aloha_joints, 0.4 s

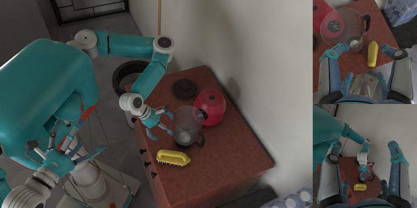R joints 36 27 8 138 104 -75 99, 292 -102 506, -1 100 -7, 97 0 -25, 126, tips 0 -73 123, 72 0 123, 0 72 123, -72 0 123. L joints 74 46 -76 126 -130 103 72, 433 181 230, 52 24 -82, 82 -41 40, 95, tips 0 54 123, 54 0 123, 0 -54 123, -54 0 124. Torso joints 623. Camera 637 -320 1113, -26 54 -80, 90 43 0
[1.292, 0.799, -1.332, 2.207, -2.275, 1.795, 1.250, 0.75, 0.000, 0.054, 0.123, 0.054, 0.000, 0.123, 0.000, -0.054, 0.123, -0.054, 0.000, 0.124, 0.637, 0.463, 0.134, 2.403, 1.815, -1.312, 1.722, 1.00, 0.000, -0.073, 0.123, 0.072, 0.000, 0.123, 0.000, 0.072, 0.123, -0.072, 0.000, 0.123, 0.623]

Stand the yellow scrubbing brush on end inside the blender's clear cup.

[1.435, 0.475, -1.815, 2.158, -2.541, 1.847, 1.677, 0.76, 0.000, 0.054, 0.123, 0.054, 0.000, 0.123, 0.000, -0.054, 0.123, -0.054, 0.000, 0.124, 0.641, 0.465, 0.135, 2.402, 1.816, -1.311, 1.726, 1.00, 0.000, -0.073, 0.123, 0.072, 0.000, 0.123, 0.000, 0.072, 0.123, -0.072, 0.000, 0.123, 0.621]
